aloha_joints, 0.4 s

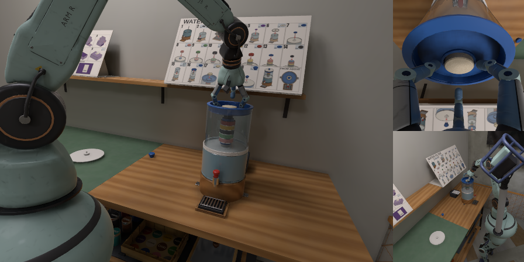R joints 39 17 97 32 44 -121, 501 -292 365, 48 3 -88, 39 89 24, 76, tips 0 -47 146, 40 24 146, -38 22 146. Torso joints 314. Base. Camera -274 -437 484, 90 32 -29, 35 -94 5
[0.676, 0.305, 1.695, 0.554, 0.767, -2.112, 0.54, 0.000, -0.047, 0.146, 0.040, 0.024, 0.146, -0.038, 0.022, 0.146, 0.314, 0.000, 0.000, 0.000]

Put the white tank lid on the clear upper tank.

[0.682, 0.286, 1.645, 0.528, 0.836, -2.069, 0.54, 0.000, -0.047, 0.146, 0.040, 0.024, 0.146, -0.039, 0.023, 0.146, 0.314, 0.000, 0.000, 0.000]
